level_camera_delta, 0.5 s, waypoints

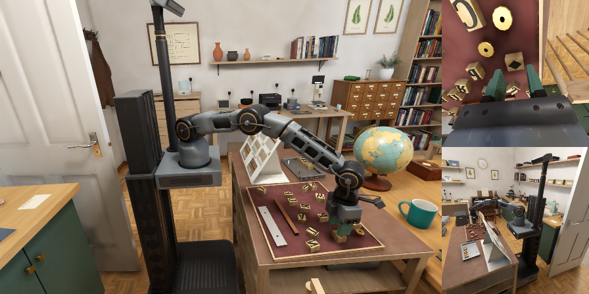R 366 511 540, 0 100 0, 7 0 -100, 40. Base. Camera 574, -1 38 93, 100 3 0

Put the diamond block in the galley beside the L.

R501527499500500500500 B500500500
